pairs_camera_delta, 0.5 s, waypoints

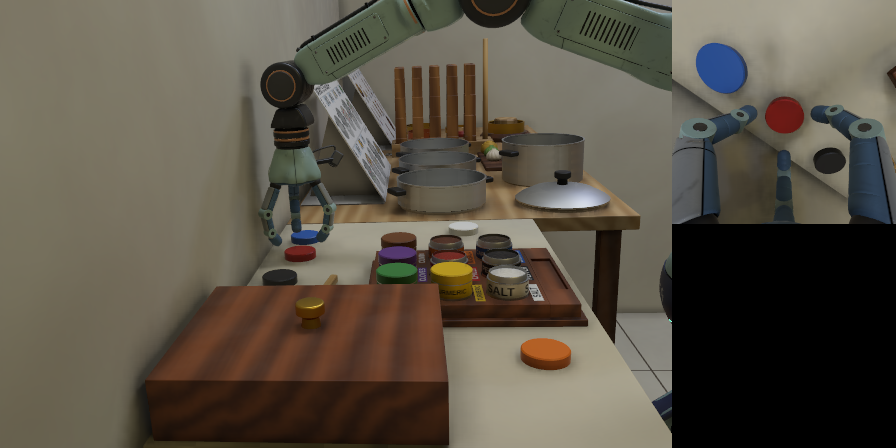R -65 14 1151, 5 96 27, 12 27 -96, 69, tips 0 -43 147, 37 22 147, -37 21 147. Base. Camera 367, -6 -96 -27

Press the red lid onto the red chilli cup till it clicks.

position x=+2 y=+22 z=+5 rotation rx=+0.0 ry=-0.1 rz=+0.1 grip=-3 thumb thumb_x=+0 thumb_y=+3 thumb_z=+0 index index_x=-2 index_y=-1 index_z=+0 middle middle_x=+3 middle_y=-2 middle_z=+0 | base forward=+0 left=+0 turn_left=+0.0
